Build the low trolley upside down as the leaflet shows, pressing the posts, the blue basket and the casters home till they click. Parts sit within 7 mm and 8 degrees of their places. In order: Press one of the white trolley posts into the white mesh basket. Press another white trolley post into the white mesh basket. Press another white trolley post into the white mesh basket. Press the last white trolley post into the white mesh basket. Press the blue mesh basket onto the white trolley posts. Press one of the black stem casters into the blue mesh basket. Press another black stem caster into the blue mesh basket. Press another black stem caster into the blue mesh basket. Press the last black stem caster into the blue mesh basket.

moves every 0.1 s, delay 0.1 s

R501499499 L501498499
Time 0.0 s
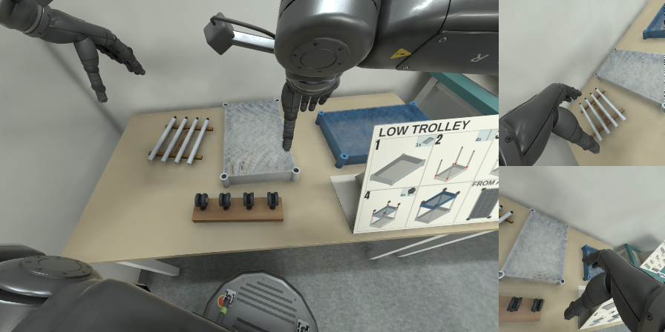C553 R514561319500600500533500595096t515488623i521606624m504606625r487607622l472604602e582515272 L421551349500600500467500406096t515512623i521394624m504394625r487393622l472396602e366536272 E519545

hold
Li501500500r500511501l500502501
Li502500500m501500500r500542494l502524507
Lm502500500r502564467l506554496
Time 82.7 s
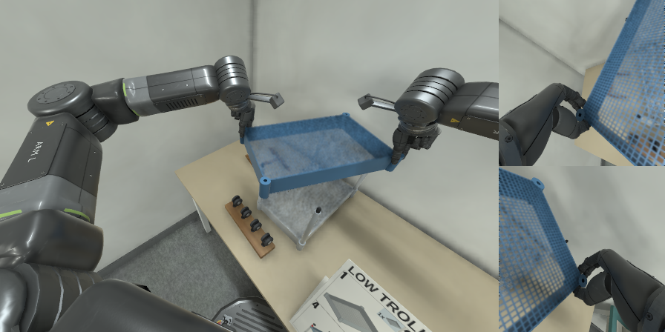C545 R598586342514598485572500569017t515529624i524562626m506560625r490542556l478542551e612530262 L492586375487599504471500404017t515470624i524440626m506438625r490457556l478458551e414545329 E519545

hold
Rt502519494m499493497r500501500
hold
hold
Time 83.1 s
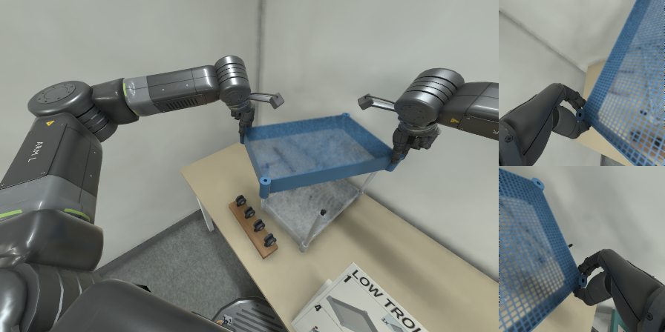C545 R598586342514598485572500569017t515529624i524562626m505560625r490543556l478542551e612530262 L492586375487599504471500404017t515470624i524440626m506438625r490457556l478458551e414545328 E519545

hold
hold
R508499508500497500500 L504499495500497500500
R517499519500493500500 L510500491501493500500
R529501532501488500500 L520501485501488500500
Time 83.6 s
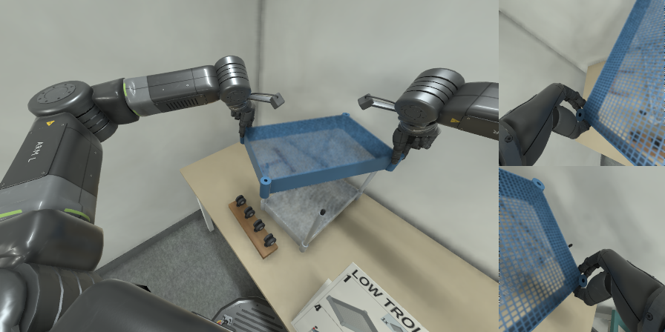C545 R599586343514598485571500570017t515529624i524562626m505560625r490543556l478542551e612531262 L492586374487599504472500404017t516470624i524440626m506438625r490457556l478458551e415545329 E519545

R535502541501484500500 L527502482501484500500
R539503547502482500500 L532502479501481500500
R537503548502481500500 L534504478501481500500
R532506544502483499500 L532508479501483500500e545498507
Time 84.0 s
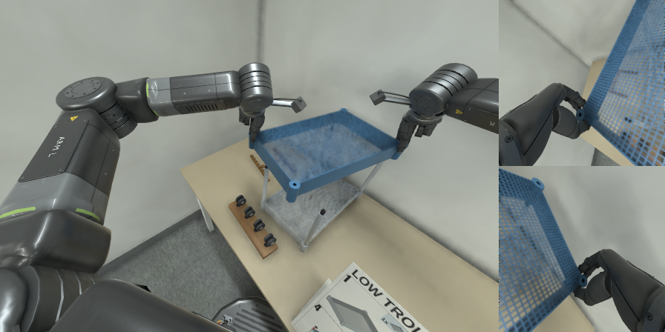C545 R614587360517598489555500584017t515529624i524562626m505560625r490543556l478542551e609537268 L502587367486599503494502400017t516470624i525440626m506438625r490457556l478458551e430544333 E519545

R524510538502485499500 L528512483501485500500
R514515524501490499500 L517515489500490500500
R505515511 L508516494500495499500
R499512502 L501512497
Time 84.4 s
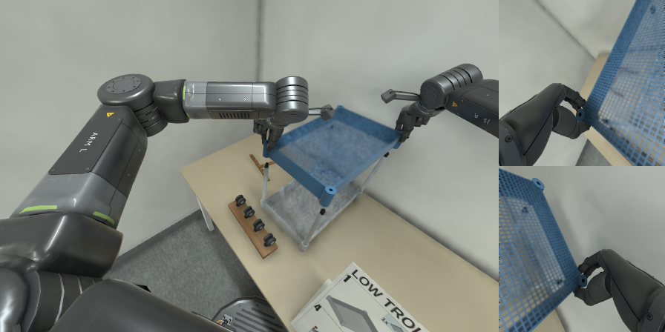C545 R622591372519598492540500592017t515529624i524562626m505560625r490543556l478542551e604542274 L511591362486599501510502401017t516470624i525440626m506438625r490457556l478458551e440544334 E519545

R498506500 L500507498
hold
R499500499 L500500499t507479493i497511496
hold
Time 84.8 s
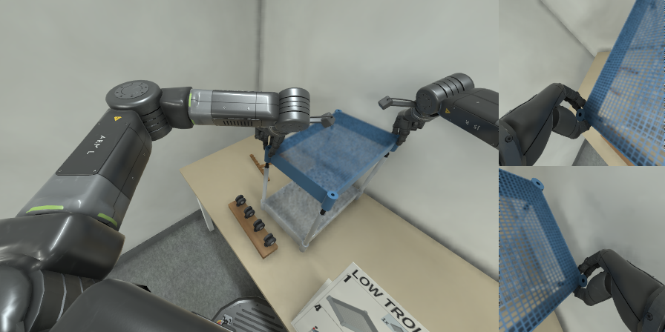C545 R623595373519598493539499592017t515529624i524562626m505560625r490543556l478542551e604544275 L512596361486599501511502401017t516470624i525440626m506438625r490457556l478458551e442547334 E519545

hold
hold
R497501499501499500500 L498501499
R497504499 L498504499
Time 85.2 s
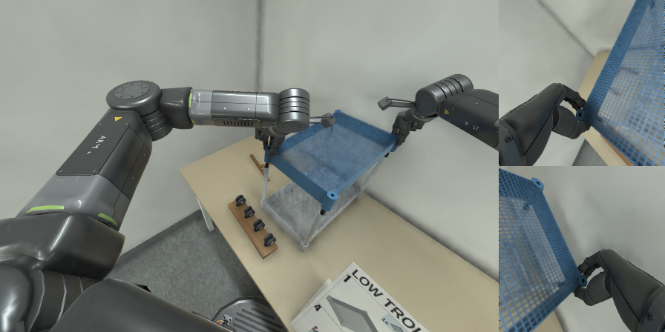C545 R623595373519598493539499592017t515529624i524562626m505560625r490543556l478542551e604544275 L512596361486599501511502401017t516471624i524440626m506438625r490457556l478458551e441547334 E519545

R497506499 L498506499
R498505499 L499505499
R498506498 L499507499
R499507498 L499508499
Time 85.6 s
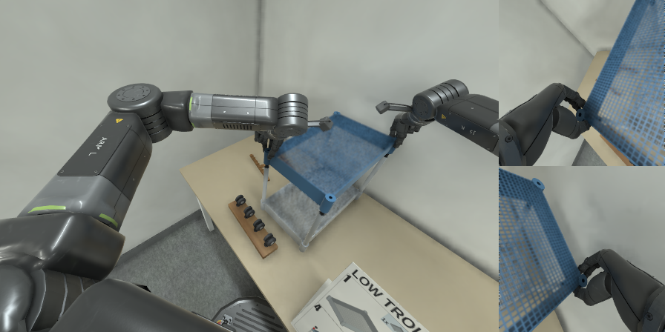C545 R623598374519598494538498592017t515529624i524562626m505560625r490543556l478542551e604546275 L512599361486599501511502401017t516471624i524440626m506438625r490457556l478458551e441548334 E519545

R499504498
R499500499 L499500499501499500500
L499498499
hold
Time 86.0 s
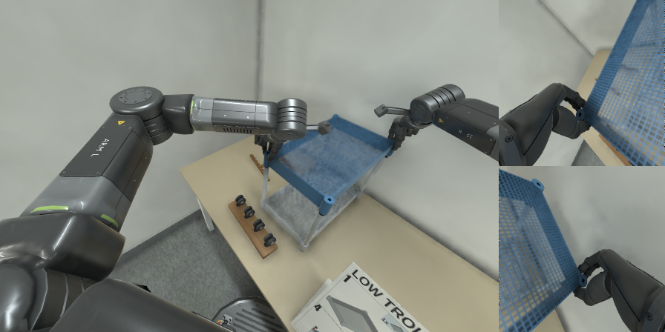C545 R623601373519598494538498592017t515529624i524562626m505560625r490543556l478542551e604547275 L512601361486599501511503401017t516470624i524440626m506438625r490457556l478458551e441550334 E519545

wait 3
R498497499 L498498500500499500500
R497497499
hold
L498498499
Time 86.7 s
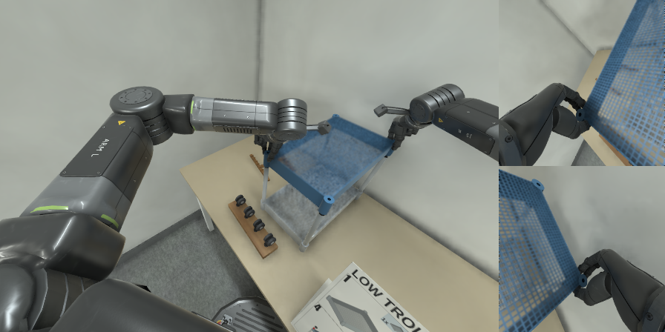C545 R622600374519598494538498592017t515529624i524562626m505560625r490543556l478542551e604547275 L511601361486599501511503401017t516471624i524440626m506438625r490457556l478458551e441550334 E519545

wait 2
R499503499 L499503499
R499507499 L499508499
R499510499 L499510499
R498508499 L499508500
